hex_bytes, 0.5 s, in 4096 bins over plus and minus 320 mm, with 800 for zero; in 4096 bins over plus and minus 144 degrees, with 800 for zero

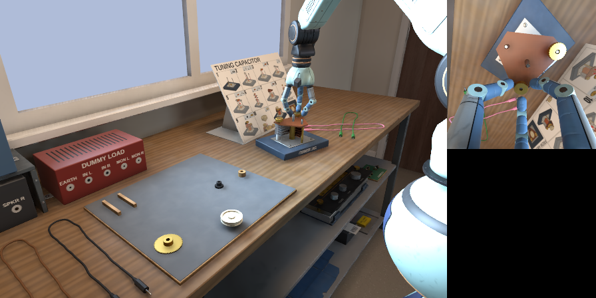R 247 316 1025, 0 100 0, -67 0 75, 33, tips 0 -24 146, 21 12 147, -21 13 146. Base. Camera 1234, -1 40 91, 100 3 0

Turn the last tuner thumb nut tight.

7FE80080B8037FF470C58800800800800800800800800800800800800
